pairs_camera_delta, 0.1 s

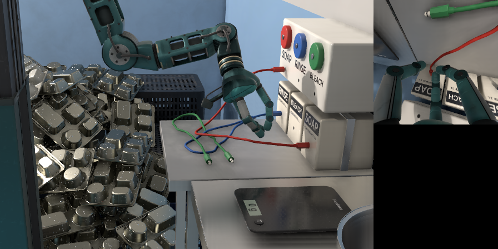R 187 6 1231, 50 85 13, 37 -35 86, 17, tips 0 -33 153, 8 5 153, -7 4 153. Base. Camera 1414, 2 -94 -35

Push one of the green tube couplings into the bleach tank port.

position x=-25 y=+2 z=+1 rotation rx=+0.2 ry=+7.8 rz=+3.5 grip=-2 thumb thumb_x=+0 thumb_y=+0 thumb_z=+0 index index_x=-1 index_y=+0 index_z=+0 middle middle_x=+0 middle_y=-1 middle_z=+0 | base forward=+0 left=+0 turn_left=+0.0
